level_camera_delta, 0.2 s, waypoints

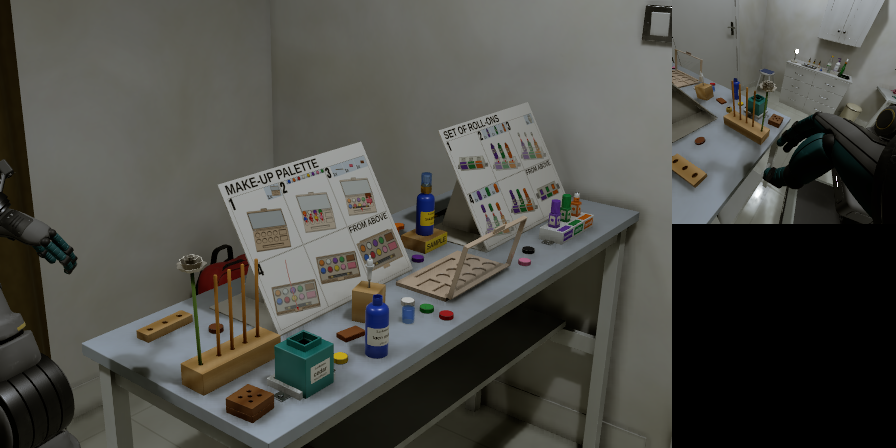R -435 521 1255, 31 85 43, 82 -1 -57, 33, tips 12 16 104, 18 62 105, 4 63 105. Base. Camera 739, 0 34 94, 100 0 0

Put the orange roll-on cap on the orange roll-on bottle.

R500500500t500500500m500500500 B497563436
